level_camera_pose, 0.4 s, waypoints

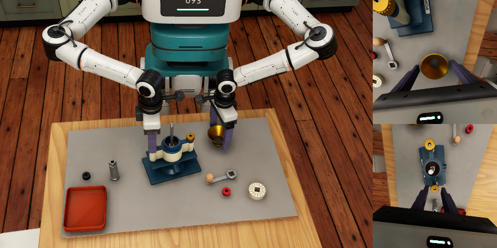R -73 1090 875, -1 100 0, 9 0 -100, 41. L 155 1199 1007, 0 100 0, -35 0 94, 103. Base. Camera 1254, 2 75 66, 100 -3 0
R482773469499600500509500400041 L539800502500600500465500594103 B500500500

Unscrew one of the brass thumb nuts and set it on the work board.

R482776469499600500507500400001 L536787499489599495465500594063 B500500501
